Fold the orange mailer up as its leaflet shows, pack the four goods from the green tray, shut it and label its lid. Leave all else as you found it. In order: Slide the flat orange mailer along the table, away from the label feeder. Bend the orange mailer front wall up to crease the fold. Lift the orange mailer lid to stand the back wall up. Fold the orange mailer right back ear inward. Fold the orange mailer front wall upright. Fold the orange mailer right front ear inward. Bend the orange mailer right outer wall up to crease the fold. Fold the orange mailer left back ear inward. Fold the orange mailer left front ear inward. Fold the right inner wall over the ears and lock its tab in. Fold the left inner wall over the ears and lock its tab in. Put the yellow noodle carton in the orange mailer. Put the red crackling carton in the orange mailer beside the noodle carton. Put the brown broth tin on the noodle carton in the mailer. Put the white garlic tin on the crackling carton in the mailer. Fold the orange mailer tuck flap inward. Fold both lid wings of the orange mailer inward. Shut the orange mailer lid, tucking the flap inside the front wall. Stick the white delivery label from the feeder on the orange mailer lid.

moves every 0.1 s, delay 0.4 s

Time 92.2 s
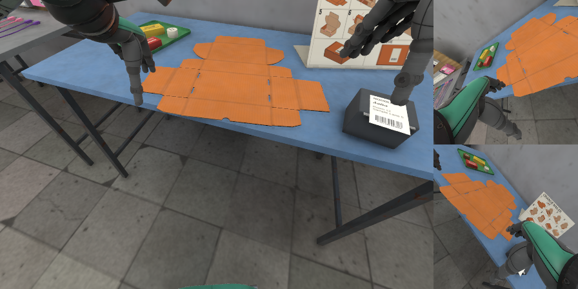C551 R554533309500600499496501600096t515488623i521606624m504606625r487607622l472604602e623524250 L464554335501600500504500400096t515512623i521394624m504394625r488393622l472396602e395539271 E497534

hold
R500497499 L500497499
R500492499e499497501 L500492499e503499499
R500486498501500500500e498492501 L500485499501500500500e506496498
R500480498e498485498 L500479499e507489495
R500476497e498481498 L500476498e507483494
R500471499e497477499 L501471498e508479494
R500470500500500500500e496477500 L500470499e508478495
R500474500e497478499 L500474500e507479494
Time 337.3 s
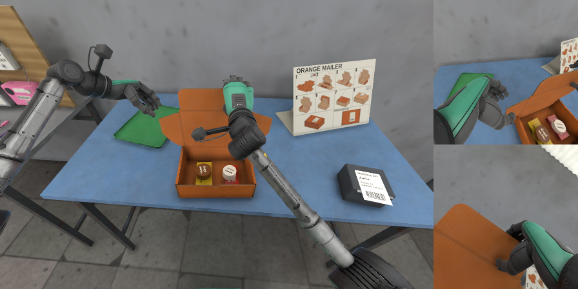C545 R509576372496558581497419558047t515516624i521578625m504578625r487578622l473581609e566601261 L451582371564576491495493400040t515480624i521426625m504426625r488425622l473423609e401574274 E500543

R501505500
R500506500i500499500l499499500
R500507501l499498501
R500499500
Rl500496501
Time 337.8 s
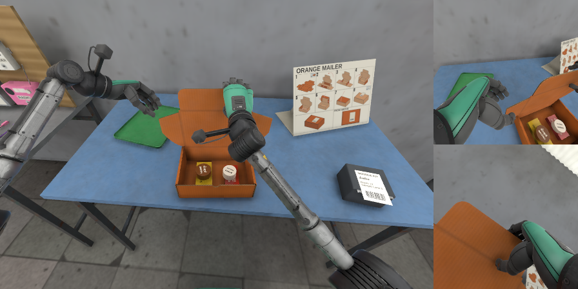C545 R510578372496558581497419558047t515516624i521578625m504578625r487578622l473582609e566601260 L451582371564576491495493400040t515480624i521426625m504426625r488425622l473423609e401574274 E500543

hold
Rl500497500
hold
Rl500498500
R500500500504501501500e501501498
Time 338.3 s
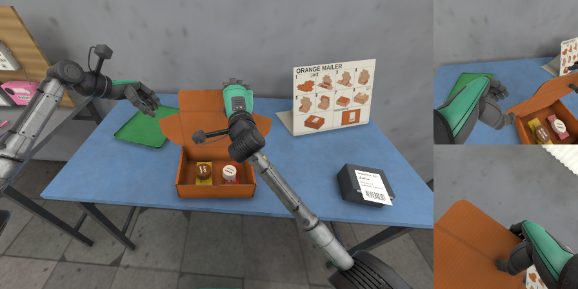C545 R509578372496558581497419558047t515516624i521577625m504578625r487578622l472580609e566601260 L451582371564576491495493400040t515480624i521426625m504426625r488425622l473423609e401574274 E500543

R500500497512501501500e506502493
R500500494520501502500e504505486
R500502491523501502500l501500500e501507482
R500504490524500501500e502504487
R499505490524500501500t500503501l500499500e509499498
R499506491524500501500
R500507492525500502500
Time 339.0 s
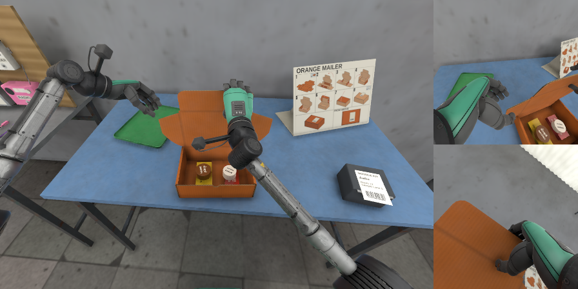C545 R510577371496546589498411546048t515514624i521577625m504578625r487578622l472579609e567602257 L451582371564576491495493400040t515480624i521426625m504426625r488425622l473423609e401574274 E500543

R500508492524500502500t501503500
R501509490519500501500l500496501
R502512489513500501500
R504515487507500501500l500494501
R504520487
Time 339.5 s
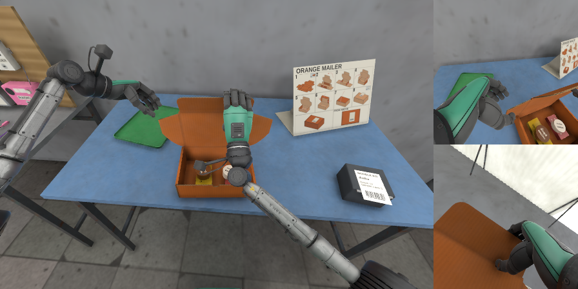C545 R509578367496508600500400508048t514515625i521578625m504578625r487578622l472582609e571601257 L451582371564576492495493400040t515480624i521426625m504426625r488425622l473423609e401574274 E500543

R504523490t500499500l499492501
R503524492498500501500l499492501
R502524492494500501500i499499500
R501522491490500501500l498493501
R501519491485500500500
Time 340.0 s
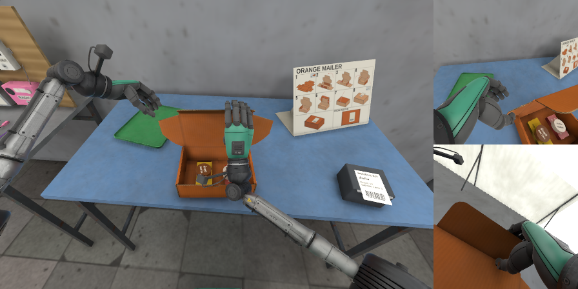C545 R510582360496488599500401488046t515517625i521579625m504578625r487578622l473583609e573600258 L451582371564576492495493400040t515480624i521426625m504426625r488425622l473423609e401574274 E500543

R501516491482499500500l498496500
R501515493481499500500i501499500l498498500
R501512495483500500500
Ri501497500m500497500l500504500
R501503499496500500500i500496500m500495500r500498499l501505499
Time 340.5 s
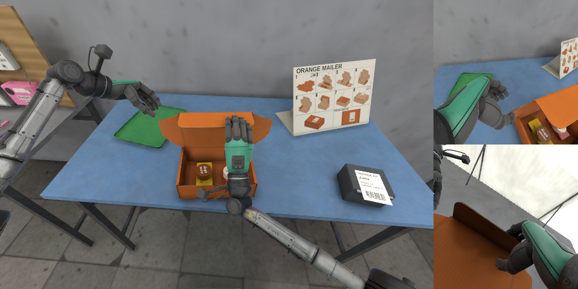C545 R511594355496504600500400503048t515516625i521579626m504579625r487579622l473576610e575603249 L451582371564576491495493400040t515480624i521426625m504426625r488425622l473423609e401574274 E500543

Rm500494499
Ri499495500
R500503501499500500500i499495499m500493498r500500501l500501500
Rr500501501
Ri500495499m500493499
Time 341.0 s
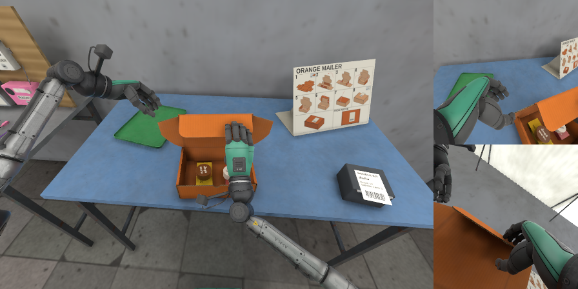C545 R511598353496521598500402521050t515516625i522580626m504581626r487579622l472578610e576604245 L451582371564576492495493400040t515480624i521426625m504426625r488425622l473423609e401574274 E500543

Rm500493499
R500501501
R500493500503500500500m500493499 L499500501
R501481498509500500500m500493499 L498501502499500500500
R501472498511500501500i500498500e501499505
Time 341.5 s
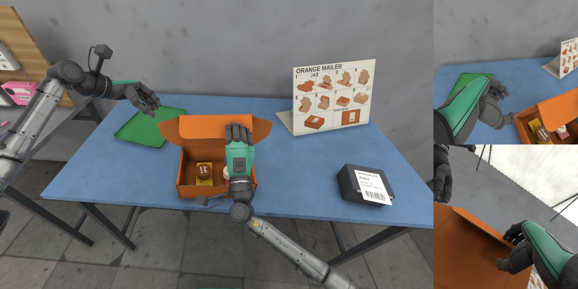C545 R511598353496521598499402521047t515516625i521577625m504579625r487578622l472580609e576604244 L451582371564576492495493400040t515480624i521426625m504426625r488425622l473423609e401574274 E500543

R500469499510500501500i500499500 L499500501
R500467501508500501500i500501501m500499500
R500464501506500500500i500503501
R501465494501500500500i500503500m500503500 L500500500
R502467485496500500500i500501500m500504501r500499500
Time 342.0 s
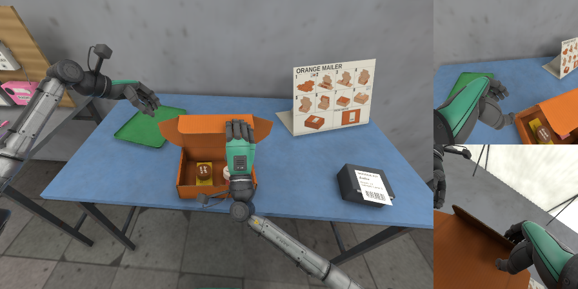C545 R511591352495512599500401512043t515516625i521575625m504574625r487578622l472580609e577603246 L451582371564576491495492400040t515480624i521426625m504426625r488425622l473423609e401574274 E500543

R512476487486500503500
R526483498476500506500t500501499l500499500
R533489506472498509500e493505477
R532491509473496510500t500501500e505498495
R530495510474496510500i500499500m500499500r500499500l500499500e521490514
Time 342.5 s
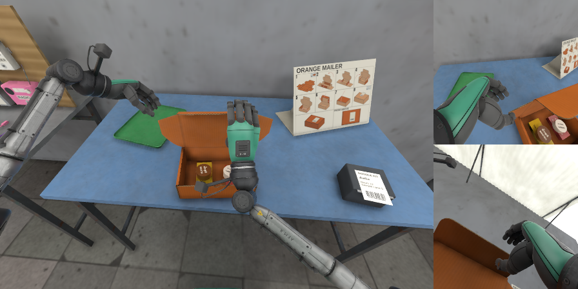C545 R511573349495509599500400509045t515516625i521577625m504576625r487578622l472580609e577604242 L451582371564576491495492400040t515480624i521426625m504426625r488425622l473423609e401574274 E500543

R529498513473494511500e534483527
R529502516471493512500t500501500l500499500
R529504518470491513500i500499500
R528507520469490514500t500502500i500499500m500499500r500499500l500499500
R526511522469489514500t500501500
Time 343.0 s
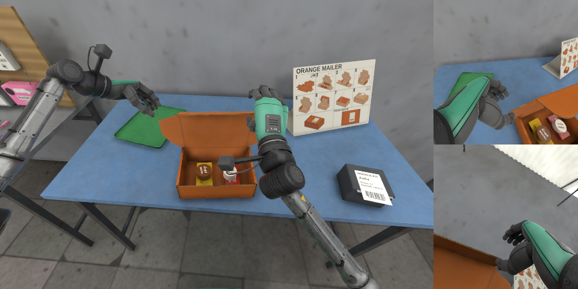C545 R526570352486551585513416553044t515517625i521577626m504576626r487577622l472579609e583602242 L451582372564576491495492400040t515480624i521426625m504426625r488425622l473423609e401574274 E500543

R524513524470488514500t500501500i500499500r500498500l500499500
R523515525470487515500
R523517525471486515500t500501500i500499500m500499500l500499500
R522518525472485514500
R519516522475485513500
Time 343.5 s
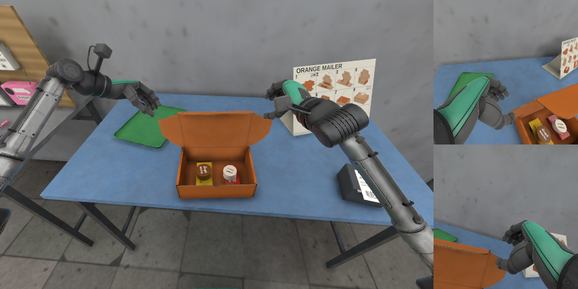C545 R539575361460580545517458589042t515519625i521575626m504575626r487576622l472578609e599587257 L451582372564576491495492400040t515480624i521426625m504426625r488425622l473423609e401574274 E500543

R510509513484490508500
hold
R500500499499500500500
hold
Ri500499500m500499500r500499499l500499500 Lr500501500l500501500
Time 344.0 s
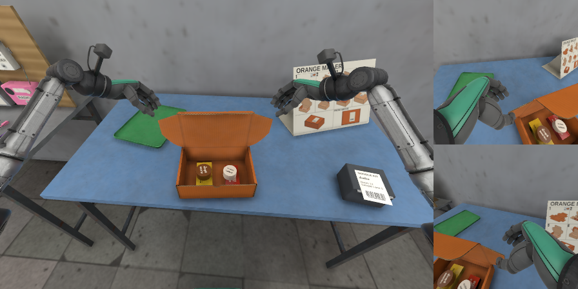C545 R550583370436577494497505600040t515519625i521574626m504574626r487575622l473577609e597577273 L451582371564576491495492400040t515480624i521426625m504426625r488425622l473423609e401574274 E500543

R495506500501500500500t500501500 L505505499501501500500t500498500i500501500
R488514499502499500500i500499500r500499500 L512514497t500492499i500504500m500502500r500502500l500502500
R481521497502498500500t500503500i500498500m500499500r500499500l500498500 L517521494502501500500t500499500i500501500m500501500
R480522496502498500500t500508498i500495499m500497499r500496500l500495500 L519522493t500493499i500504500m500503500r500504500l500505500
R481521496t500501500i500499500m500499500 L518520495502500500500t500500501i500502500l500503500
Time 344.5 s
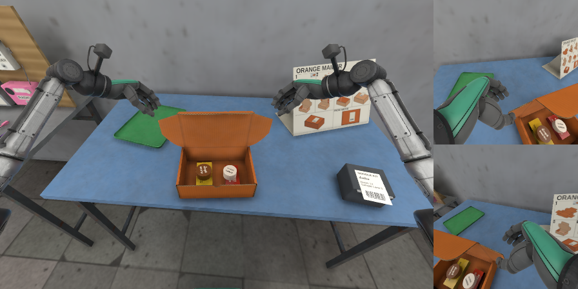C545 R550583371435576492496507600039t515519625i521574626m504574626r487574622l473577609e597577273 L451582372564576491495492400040t515480624i521426625m504426625r488425622l473423609e401574274 E500543

R484518498501500500500t500507499i500496499m500497499r500494500l500494500 L516518497t500498500i500501500m500501500r500505500l500505500
R487516500t500499500i500498500m500498500r500498500l500498500 L513517499t500493499i500504500m500502500r500505500l500504500
R487515500t500503500i500496500m500495500r500495500l500496500 L512515500t500497500m500505500r500505500l500505500
R491511500t500502501i500497501r500497500 L509511500t500497500i500504500
R496506500i500496500m500496500 Lt500500501i500503500m500505500
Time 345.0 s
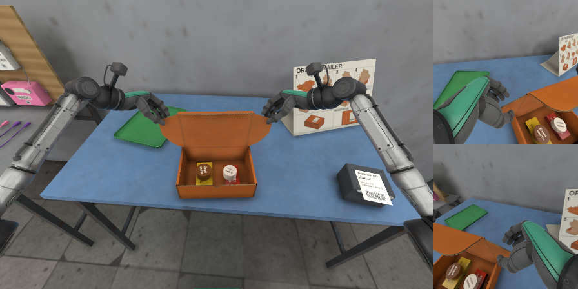C545 R541593369436576492493505600032t515524624i521571625m504572625r487570621l473572609e594582271 L459592369564577493494495400030t515475624i521430625m504429625r488430622l473428609e403580271 E500543

Rt500501500i500499500m500499500 Lt500496500m500501500
Rt500508498i500495499m500497500r500498500l500498500 Lt501488497i500507498m500502499r500501500l500502500
Rt499503500i500498500 L500500500t500501500i500499500m500500501
R499499500t500504499m500499500 Lt500496499i500502500m500502500
Rt501510498i500495499m500497499 Lt499506502i500499502
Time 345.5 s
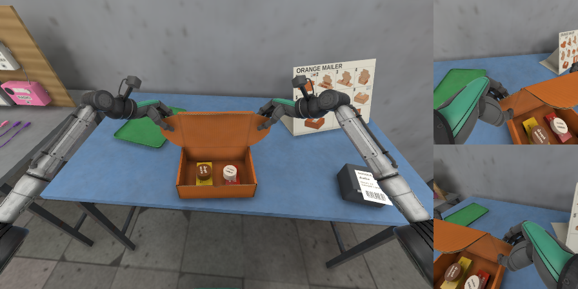C545 R537599369436576493494504600023t516528625i521565625m504566625r488565621l473567609e592584270 L463598369564577493494495400021t515471624i521435625m504435625r488435622l473433609e405582270 E500543

Rt500502500i500499500m500499500 Lt500497500i500501500
Rt500507498i500496499m500497499r500498500l500498500 Lt501489497i500506498m500503499r500502500l500502500
Rt499495502i500502501m500501501 Lt500501500i500502499m500500501
Rt500503500i500498500m500499500r500496500l500496500 Lt500497499i500504500m500501500r500504500l500504500
Rt500496502i500500501m500499501r500498500l500498500 Lt499505502i500498501m500501500l500502500
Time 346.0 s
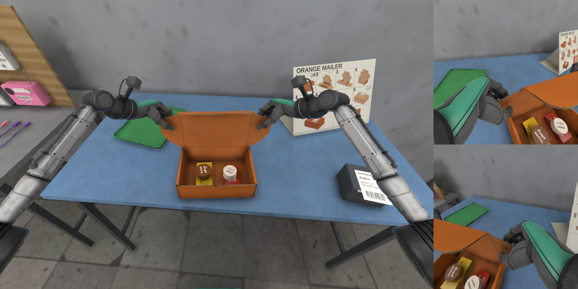C545 R537598369436576493494504600011t516536623i521561625m504563625r488563621l473566609e592584270 L463598369564577493494495400015t515467624i521437626m504436625r488436622l473435609e405582270 E500543

Rt500501500i500498500m500499500r500498500l500498500 Lt500501501l500502500
Rt501508497i500495498m500497499 Lt501493498i500502499m500503499
Rt500501500i500499500m500499500 Lt500501500i500499500m500499500
Rt500506498i500496499m500498499 Lt501494498i500504499m500501499
Rt501510496i500494498m500497499r500496500l500496500 Lt499505502i500500501m500501501
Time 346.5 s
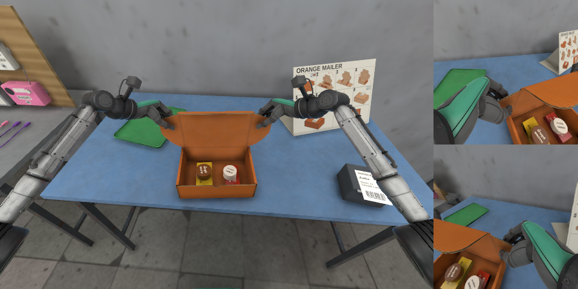C545 R537598369436576493494504600009t515537624i521560625m504562625r488560621l473562609e592584270 L463598369564577493494495400009t515463623i521441625m504438625r488439622l473438609e405582270 E500543

Rt499495501i500501500m500499500r500500501l499500500 Lt500499500i500501500m500501500
Ri500503501m500500501r500501500 Lt501492498i500503499m500502500
Rt499491503l500502500 Lt500503501i500500501m500501500
Rt500495502i500502501r500499500l500499500 Li500498501m500499501r500501500
Rt501500500i500499500r500498500l500498500 Lt499505502r500504500l500503500
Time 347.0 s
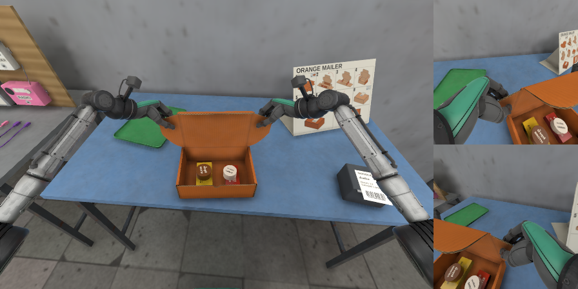C545 R537598369436576493494504600000t516542622i521557624m504558624r488558622l473560609e592584270 L463598369564577493494495400006t516462623i521442625m504440625r488440622l473439609e405582270 E500543

Rt501509498i500495499m500498500l500498500 Lt500493498i500503498m500502499r500503500l500502500
Rt500504500i500497500m500497500 Lt501483494i499508497m500505498
Rt500507498i500497499m500499499 Lt499500500i500502500m500503500
Rt501511496i499494498m500498499r500496500l500496500 Lt500499500m500499500r500502500l500503500
Rt500498500i500499500m500499500r500499500l500500501 Lt501492497i500504498m500501499r500503499
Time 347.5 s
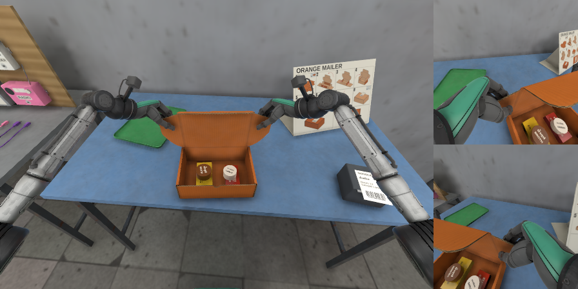C545 R537598369436576493494504600010t515534625i521559626m504559625r488558622l472560609e592584270 L463598369564577493494495400009t515464624i521441625m504439626r488442622l473440609e405582270 E500543

Rl500501500 Lt502483493i499508497m500503498
Rt500499500i500499499m500501500r500499499l500497500 Lt502486494i499507497r500503499
Rt501507498i500496498m500499499 Lt502486494r500503499
Rt500498501i500499500m500499500r500499500l500499500 Lt502485494i500508497
Rt500497501i500502500m500496500r500496500l500497500 Lm500503499r500504498
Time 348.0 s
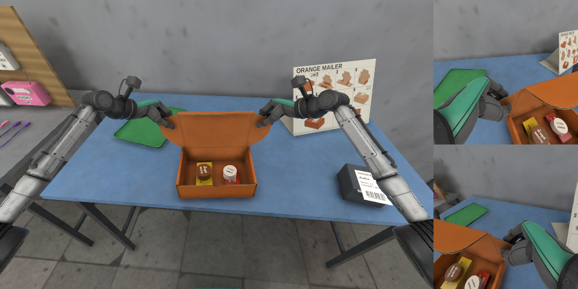C545 R537598369436576493494504600002t515540623i521556625m504557625r487556622l472558610e592584270 L463598369564577493494495400000t515458623i521444624m504442624r488444622l473443609e405582270 E500543

hold
Ri500501500m500498500r500496500
Rt501508498i500496499m500500499 Lr501503499
Rt501516495i499491498m500498499r500498499 Lm501503499l500501500
Rt502521492i499489496m500496498r501497499
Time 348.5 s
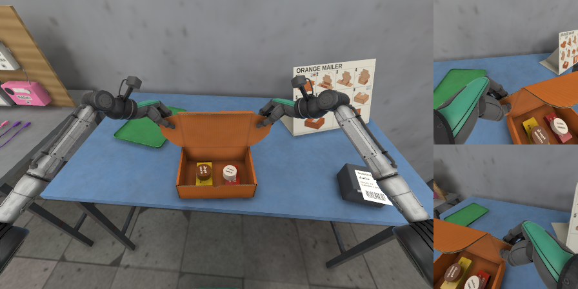C545 R537598370436576493494504600003t515538624i521557625m504555625r487554622l472555609e592584270 L463598369564577493494495400000t515457623i521444624m504443624r487444622l473444609e405582270 E500543

Rr501496498
Ri500490496m500495497l500499500
Rm501495498
hold
hold
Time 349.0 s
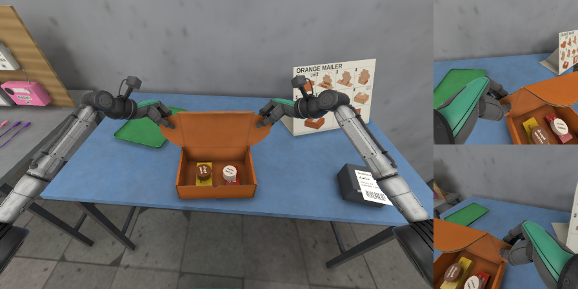C545 R536598369436576493494504600000t515541624i520554624m504554625r487553622l472553609e592584270 L463598369564577493494495400000t515457623i521444624m505443624r488444622l473444609e405582270 E500543

hold
hold
R500499499
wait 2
R500499498500501500500 L500500499500498500500
R500500495499510501500 L501500495499489499500
R499500491498521502500 L501500491498480498500
R498500488497527502500 L502500488498474498500
R497500487497528502500 L503500488498472498500t501485494m500504498
R496501489497528503500 L505501489498472497500
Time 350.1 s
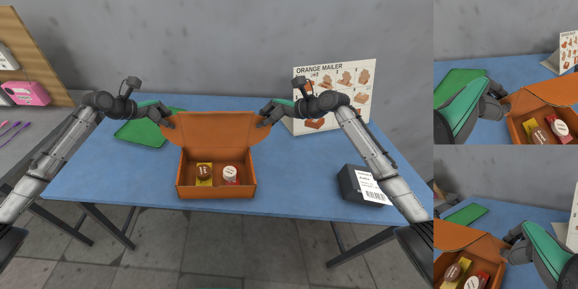C545 R537598369436576494495504600000t516541624i521554624m505554625r488552622l472552609e592584270 L463598369564577494497495400000t515457623i521444624m505443624r488444622l473445609e405582270 E500543

R495501490497528504500 L506501490498472496500
R494502491497528505500 L507501490498472496500
R493502491497528506500 L508502490498472495500
R492502491497528506500t502519492i499492497r500497499l501499499 L509502491498472494500
R491503492498528506500 L510502492498472494500
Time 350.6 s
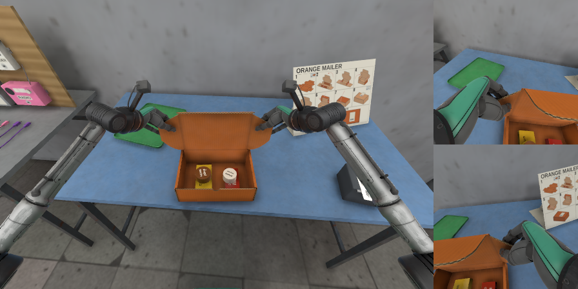C545 R536598365436574520539509592000t515540624i521553624m505554625r487553622l472552610e592590261 L464598365564574521540491409000t515457623i521444624m504444624r488444622l473444609e404587262 E500543

R490503493499528507500 L510501494499472494500
R490503494499528507500 L511502494500472494500e532511503
R489503495499527507500 L511502495500473493500e533509505
R489503496500527507500e472503507 L512502496501473493500e534507506
R489504497501525508500e483498512 L511502497501475493500e531504507
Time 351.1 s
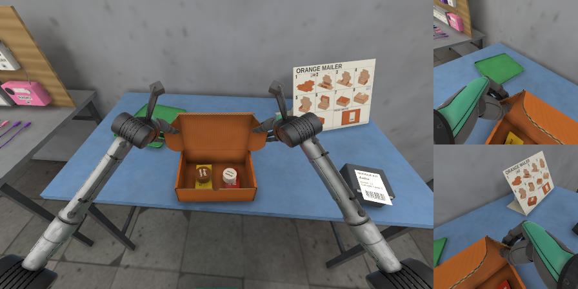C545 R533598361447569550579517559000t515540624i521553624m505554625r487553622l473552609e577600257 L467598361551570550579483442000t515458623i521444624m504444624r488444622l473444609e419597259 E500543

R490504497502523507500e492495513 L511503496503477493500e524502506
R492508493507515507500e499501497 L508506493508485494500
R495511488513507506500e503509476 L506510488513493495500
R497515484516501505500 L504513484517499497500
R497517484518499504500 L503516484518502497500
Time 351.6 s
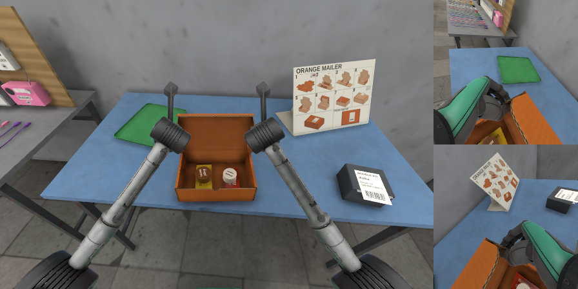C545 R530599360467563570594526521000t515539624i521553624m505554625r487554622l473552609e566601260 L470599360532564570595474481000t515458623i521444624m504443624r488444621l473444609e433600261 E500543

R498519486518497503500t504521492i499494498r501494498 L503518486518503498500
R498521489518497503500 L503520488518504498500
R498523490518496504500e513502466 L503521489518504498500e485502467
R497522491517495504500e507502467 L503521491517505497500t502483493i500507498m500506498e492503468
R497516493510495503500e503501477 L504515494511505498500e497502478
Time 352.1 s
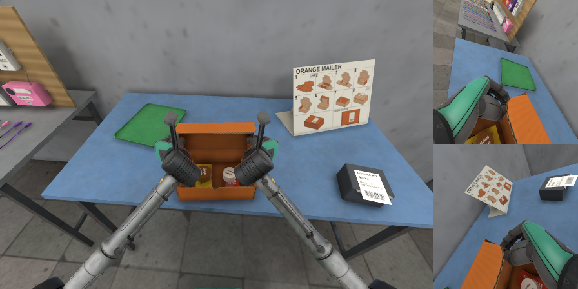C545 R529602354470542585594525521000t515539624i521553624m505555625r487555622l473552609e570604250 L471602354530543585595475480000t515458623i521444624m505443624r488443622l473444609e429604252 E500543

hold
hold
R496505502 L504504502499502498500
hold
hold
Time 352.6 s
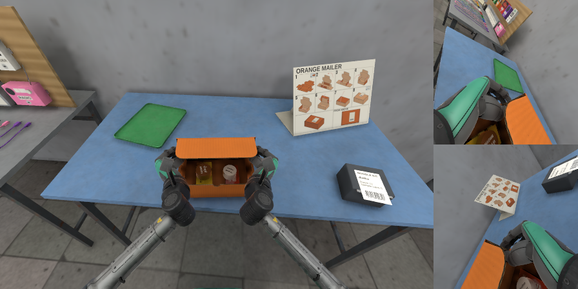C545 R530608349465518592593520532001t515539624i520553625m505556626r487556623l473553609e575605234 L471608349534519592593481470001t514458623i521444625m505441624r488442622l473444609e423605236 E500543

Rt502510496i500496498m500496498r501496498l500499500 L504503502
Rt501500500i500499500m500499500r500499500l500499500
Rt500499500i500501500m500501500r500501500l500501500
Rt500499500i500502500m500502500r500502500l500502500
Rt500499500i500502500m500502500r500503500
Rl500503500
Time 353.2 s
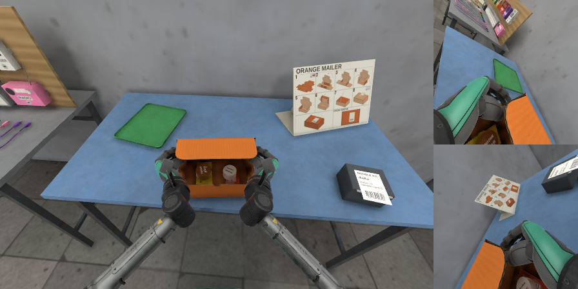C545 R529608349465518592593520532002t515538624i520554625m505556625r487556623l473552609e575605234 L471608349534518592593480470001t514458623i522444625m505441624r488442622l473444609e423605236 E500543

Rt500497500i499502500m500503500r500503500l500504500
Re495502497
Rt500498500i499501499m500503500r500502499 Lt504484493i499506498m500508497r500506497
Ri500500499
Rt500497500i500503499m500503499r500506499l499506500e496501497
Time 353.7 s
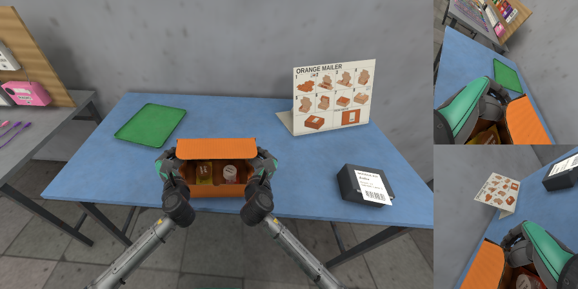C545 R529609349463518591592522533008t515536624i520558626m505560626r487560623l473556609e576605233 L471608349534518592593480470001t514458623i521444625m505441624r488442622l473444609e423605236 E500543

Ri501504499r500505499l499507500
R500501500i501504500m499502499r501504499l499507500e494501495 Lt503483493r501505498
Rr501499500
R501500494t501499500i501501501e496501490
R502499483i500500501m499499500r500497500e496501478
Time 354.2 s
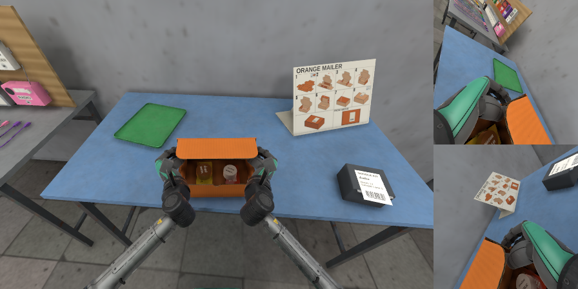C545 R529609349463518591592522533016t514532624i520562624m505565625r487566622l473562609e574606231 L471608349534518592593480470001t515459623i521444625m504442624r487442622l473444609e423605236 E500543

R504498473r500496499e498499469
R505498470i500499500m500498500
R510498473t500498500i500501500m500499500r500498499l500501500
R517497479i500501500r500501500
R526496486t500496500i500503500m500503500r500504501l500504500e510491474 Lm500506497r500503499
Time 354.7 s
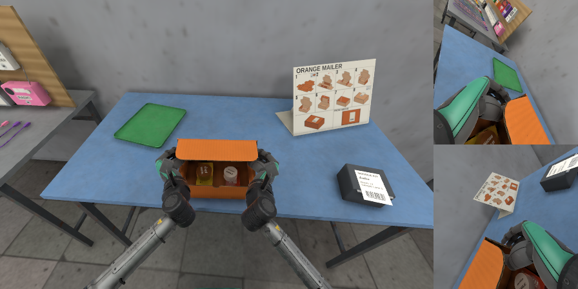C545 R529609343463519591592522533020t515531624i521565625m503566625r488566622l472566609e572606223 L471608349535518592593480469000t515459623i521445624m504443624r488442621l473444609e423605235 E500543

R535495493e504491472
R535488500499499498500t500499500i500505500m501505501r500506500l500505500e506492481
R523476508497495495500t500498500r500504500e517495503
R509465514493491491500t500495500i500505500m500505500r500505500l500505500e527497525
R500459519490487487500t500495500i500505500m500505500r500505500l500505500e533496543
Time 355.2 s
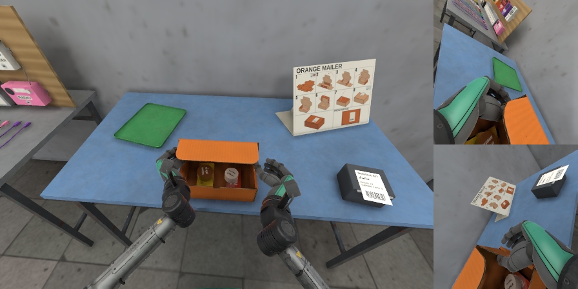C545 R539607333463519591592522533026t515525624i521566625m504567625r488567622l472569609e576602210 L472608349536518592593479468000t515459623i521446624m504443624r488442621l473444609e423605235 E500543

R492459519488484486500e532493553 Li500503499
R486465518488482485500t500494500i500506500m500506500r500506500l500506500
R481474516487482486500t500496500i500504500m500504500r500504500l500504500
R477480514487482486500t500493500i500506500m500507500r500507500l500506500
R474484512487482486500t500497500i500502500m500503500r500503500l500503500
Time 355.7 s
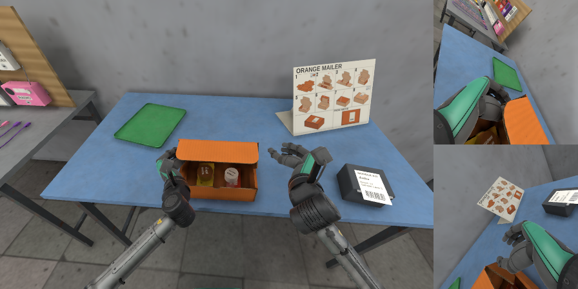C545 R544592339452536580588513546038t515520624i521574625m504573625r488574622l472576609e589599223 L472608349535518592593479468000t515459623i521446624m504443624r488442622l473444609e423605236 E500543

R472488511487481486500t500493500i500506500m500506500r500506500l500506500
R471492510487481487500t500497500i500503500m500503500r500503500l500503500
R470495509487481487500t500493500i500507500m500506500r500506500l501503500
R470497508487481487500t500497500i500503500m500503500r500503500l500502500
R469498507488481487500t500494500i500506500m500506500r500506500l500503500
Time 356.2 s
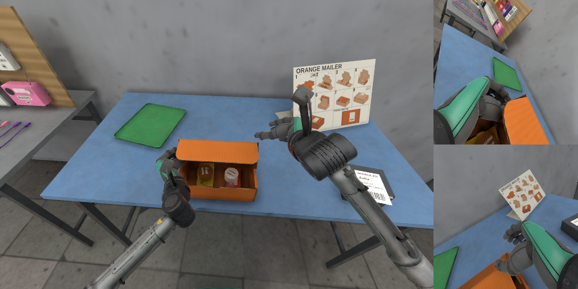C545 R532583345444564552572506570052t515514624i521580625m504581626r488581622l472583609e593594250 L472608349535518592593479468000t515459623i521446624m504443624r488442622l473444609e423605236 E500543

R469500506488482487500i500503500m500503500r500503500l500502500
R470502505488482487500t500494500i500506500m500506500r500506500l500503499
R470504504487482487500l500505498
R471505503487481487500t500495500i500505500m500506500r500505500l499507498
R471506502488481488500t500496500i500504500r500504500
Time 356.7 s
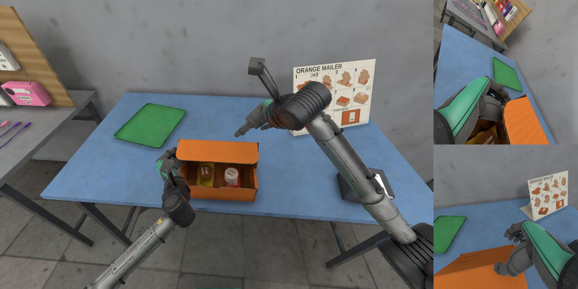C545 R517582348449584517547511587067t515506625i521588626m504588626r488589622l473588609e584587272 L472608349535518592593479468000t515459623i521446624m504443624r488442622l473444609e423605235 E500543

R473507502488481488500t500495500i500504500m500504500r500504500l500504498
R474508501488481488500t500495500i500505500m500505500r500505500l500504498 Lt504482492l500501500
R474508500489481487500e476476522
R475509499489481487500t501496500i500504500m500505500r500505500l500504498e480470522
R477509498489481487500l500501499e481466521
